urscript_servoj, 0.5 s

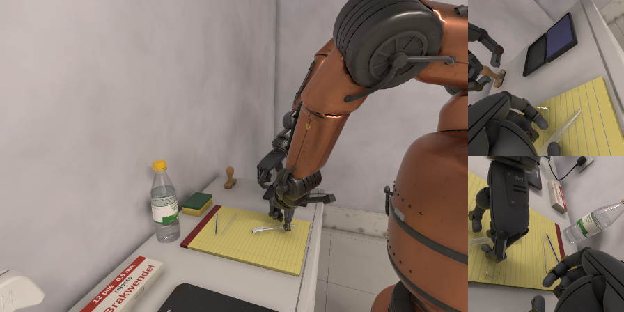R joints 0 63 9 97 -29 -3 -25, 520 18 82, 0 0 -100, 61 79 0, 7, tips 15 26 91, 15 53 92, 5 37 62, -9 34 56. L joints 25 64 14 106 -56 -7 -24, 464 103 16, 1 -1 -100, -54 84 -1, 11, tips 14 -23 91, 14 -56 91, 5 -36 62, -9 -34 56. Torso joints 206. Camera 350 711 425, 36 -88 -32, -93 -37 -3
servoj([-0.0017, 1.1005, 0.1521, 1.6974, -0.4981, -0.0463, -0.4344]) # right
rq_move(234) # right
set_thumb([0.015, 0.026, 0.091]) # right
set_index([0.015, 0.053, 0.092]) # right
set_middle([0.005, 0.037, 0.062]) # right
set_ring([-0.009, 0.034, 0.056]) # right
servoj([0.4345, 1.1207, 0.2436, 1.8474, -0.9850, -0.1189, -0.4172]) # left
rq_move(222) # left
set_thumb([0.014, -0.023, 0.091]) # left
set_index([0.014, -0.056, 0.091]) # left
set_middle([0.005, -0.036, 0.062]) # left
set_ring([-0.009, -0.034, 0.056]) # left
set_torso([0.206])

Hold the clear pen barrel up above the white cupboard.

rq_move(235) # right
set_thumb([0.014, 0.026, 0.090]) # right
servoj([0.4339, 1.1526, 0.2318, 1.8233, -0.9880, -0.1306, -0.4243]) # left
rq_move(221) # left
set_thumb([0.014, -0.022, 0.090]) # left
set_middle([0.005, -0.036, 0.063]) # left
set_ring([-0.009, -0.034, 0.055]) # left
